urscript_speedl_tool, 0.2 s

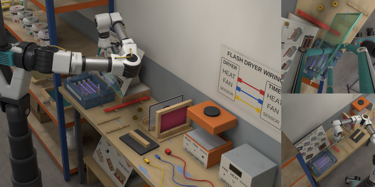R -167 1059 2091, 8 99 6, -86 10 -50, 27, tips 0 8 192, 17 19 200, -17 20 200. Base. Camera 1331, 1 50 86, 100 -1 0

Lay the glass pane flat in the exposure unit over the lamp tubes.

speedl(in_tool([-0.246, 0.001, 0.000, 0.00, -0.03, -0.04]), a=5)
rq_move(212)
set_thumb([0.000, 0.000, 0.000])
set_index([0.000, 0.000, 0.000])
set_middle([0.000, 0.000, 0.000])
set_base([0.000, 0.000, 0.00])
